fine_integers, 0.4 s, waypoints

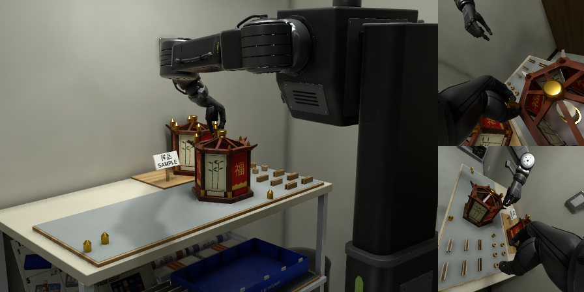R 545 -319 284, 0 0 -100, 51 86 0, 22, tips 12 16 104, 12 63 106, 5 36 62, -8 34 55, -18 33 50. L 601 -42 203, 0 0 -100, 0 100 0, 13, tips 11 -30 104, 17 -56 106, 4 -55 105, -8 -34 56, -18 -33 50. Base. Camera -704 883 507, 79 -57 -22, -58 -81 0
54522,-31878,28431,-8326,-30243,16,2162,1204,1569,10432,1236,6341,10559,491,3641,6214,-789,3396,5520,-1811,3305,5038,60137,-4163,20327,-18,31395,4,1307,1144,-2987,10434,1741,-5612,10612,357,-5495,10472,-839,-3355,5578,-1784,-3282,5011,0,0,0

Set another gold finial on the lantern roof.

54527,-31897,28422,-8407,-30241,-84,2190,1223,1531,10428,1208,6183,10531,484,3639,6175,-789,3304,5458,-1791,3215,4970,60138,-4182,18813,-15,31379,17,932,1154,-3253,10369,1742,-5589,10607,366,-5292,10394,-846,-3406,5561,-1777,-3220,4939,5,2,2
